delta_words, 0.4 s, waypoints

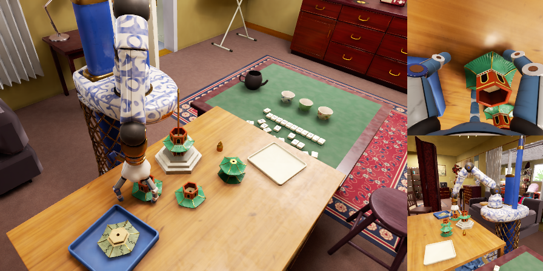R -179 742 575, -4 100 -3, 85 5 53, 107, tips 0 -57 146, 56 31 146, -55 31 146. Base. Camera 757, 3 64 76, 100 -5 0

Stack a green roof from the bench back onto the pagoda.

R right 2 away 2 close 19t500504501i486493501m515493501 B500500500
